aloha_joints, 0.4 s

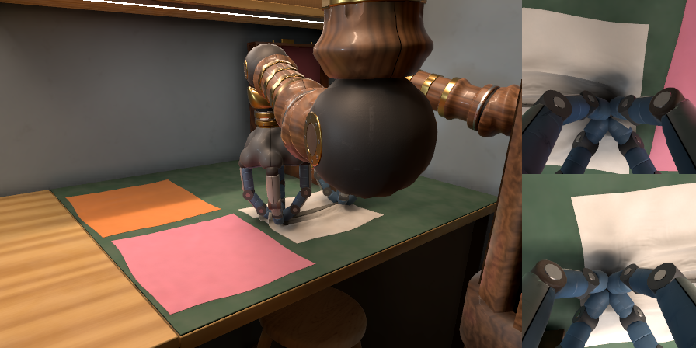R joints -20 -5 5 106 7 -104 -38, 465 -107 18, -7 9 -99, 58 82 3, 7, tips 0 -14 175, 11 -1 173, 0 12 174, -12 1 174. L joints 6 -10 -23 110 3 -101 -17, 434 73 18, -3 -12 -99, -82 57 -4, 5, tips 0 13 176, 10 0 174, 0 -12 174, -11 -2 174. Torso joints 528. Base. Camera -223 471 324, 85 -46 -28, -47 -88 3
[0.109, -0.168, -0.402, 1.924, 0.059, -1.767, -0.304, 0.03, 0.000, 0.013, 0.176, 0.010, 0.000, 0.174, 0.000, -0.012, 0.174, -0.011, -0.002, 0.174, -0.349, -0.082, 0.083, 1.854, 0.121, -1.817, -0.665, 0.03, 0.000, -0.014, 0.175, 0.011, -0.001, 0.173, 0.000, 0.012, 0.174, -0.012, 0.001, 0.174, 0.528, 0.000, 0.000, 0.000]

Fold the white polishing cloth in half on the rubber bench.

[0.108, -0.167, -0.402, 1.937, 0.059, -1.780, -0.303, 0.00, 0.000, 0.010, 0.174, 0.007, 0.000, 0.173, 0.000, -0.008, 0.173, -0.006, 0.000, 0.171, -0.348, -0.080, 0.084, 1.867, 0.121, -1.830, -0.666, 0.00, 0.000, -0.013, 0.175, 0.009, 0.000, 0.172, 0.000, 0.008, 0.172, -0.008, 0.000, 0.172, 0.528, 0.000, 0.000, 0.000]
